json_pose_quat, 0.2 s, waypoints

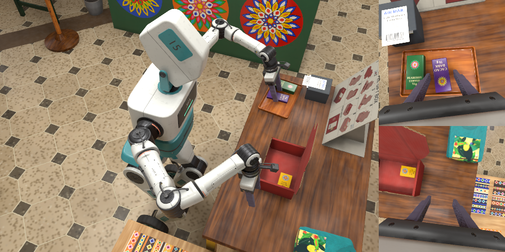R 515 -233 981, 20 1 -98, 1 -100 0, 70. L 469 437 871, 34 -1 -94, -2 -100 0, 74. Base. Camera 544 -918 2233, -25 57 -78, 93 37 -2
{"right": {"position": [0.515, -0.233, 0.981], "rotation": [0.003, -0.995, -0.003, -0.102], "gripper": 0.070}, "left": {"position": [0.469, 0.437, 0.871], "rotation": [0.003, 0.985, -0.011, 0.175], "gripper": 0.074}, "base": [0.000, 0.000, 0.000]}

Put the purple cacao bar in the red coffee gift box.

{"right": {"position": [0.515, -0.233, 0.982]}, "left": {"position": [0.469, 0.437, 0.863], "rotation": [0.003, 0.985, -0.010, 0.175], "gripper": 0.071}}
